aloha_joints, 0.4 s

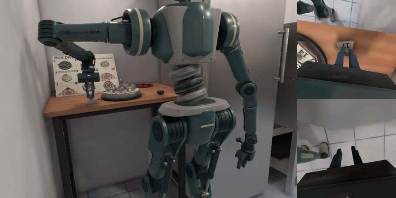R joints -9 29 -57 22 16 15 -138, 77 -428 442, 24 2 -97, 7 -100 0, 30. L joints 101 75 -119 109 -88 81 -152, 355 384 925, -19 2 -98, 10 100 0, 16. Torso joints 440. Base. Camera -743 468 1131, 91 -35 -22, -36 -93 -4
[1.764, 1.307, -2.079, 1.911, -1.544, 1.420, -2.659, 0.14, -0.149, 0.503, -1.003, 0.383, 0.287, 0.269, -2.409, 0.28, 0.440, 0.000, 0.000, 0.000]

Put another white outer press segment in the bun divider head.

[1.786, 1.311, -2.057, 1.914, -1.517, 1.454, -2.599, 0.09, -0.147, 0.501, -1.004, 0.379, 0.286, 0.271, -2.408, 0.28, 0.440, 0.000, 0.000, 0.000]
